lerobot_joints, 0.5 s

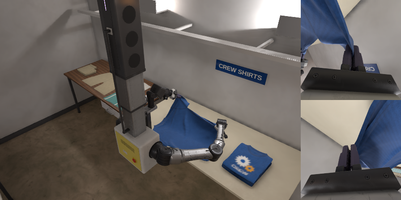R joints 74 34 -70 65 75 -59 -42, 744 -243 177, 50 28 -82, -84 40 -37, 5. L joints 79 37 -70 58 93 -40 -58, 795 278 276, 72 -46 -53, 70 51 51, 4. Torso joints 329. Base. Camera -676 -964 1529, 54 63 -55, 73 -68 -7
{"right_j1.pos": 73.9, "right_j2.pos": 33.9, "right_j3.pos": -70.2, "right_j4.pos": 64.9, "right_j5.pos": 74.5, "right_j6.pos": -58.9, "right_j7.pos": -42.2, "right_grip.pos": 5, "left_j1.pos": 79.4, "left_j2.pos": 36.7, "left_j3.pos": -70.4, "left_j4.pos": 57.9, "left_j5.pos": 93.5, "left_j6.pos": -40.3, "left_j7.pos": -57.5, "left_grip.pos": 4, "t1.pos": 328.6, "forward.pos": 0.0, "left.pos": 0.0, "turn_left.pos": 0.0}

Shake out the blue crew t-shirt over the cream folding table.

{"right_j1.pos": 73.4, "right_j2.pos": 33.8, "right_j3.pos": -70.2, "right_j4.pos": 64.6, "right_j5.pos": 73.4, "right_j6.pos": -57.3, "right_j7.pos": -41.9, "right_grip.pos": 0, "left_j1.pos": 80.7, "left_j2.pos": 34.6, "left_j3.pos": -70.4, "left_j4.pos": 55.7, "left_j5.pos": 91.9, "left_j6.pos": -39.4, "left_j7.pos": -56.6, "left_grip.pos": 7, "t1.pos": 328.7, "forward.pos": 0.0, "left.pos": 0.0, "turn_left.pos": 0.0}
